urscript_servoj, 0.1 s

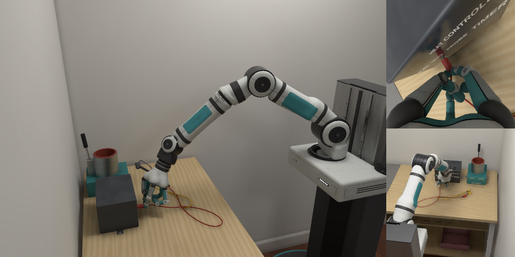R joints 13 50 83 -137 -25 -46, 789 -97 45, 50 18 -85, -86 10 -50, 39, tips 0 28 100, 6 5 143, 16 22 108, -16 21 108, -11 3 146. Torso joints 642. Base. Camera 906 969 773, -26 -89 -37, -96 28 -1
servoj([0.2315, 0.8755, 1.4447, -2.3936, -0.4386, -0.8079])
rq_move(193)
set_thumb([0.000, 0.028, 0.100])
set_index([0.006, 0.005, 0.143])
set_middle([0.016, 0.022, 0.108])
set_ring([-0.016, 0.021, 0.108])
set_little([-0.011, 0.003, 0.146])
set_torso([0.642])
set_base([0.000, 0.000, 0.0000])

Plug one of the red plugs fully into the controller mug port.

servoj([0.2290, 0.8938, 1.4016, -2.4157, -0.4466, -0.7794])
set_index([-0.001, -0.006, 0.144])
set_middle([0.016, 0.022, 0.109])
set_ring([-0.016, 0.022, 0.109])
set_little([0.008, -0.004, 0.136])
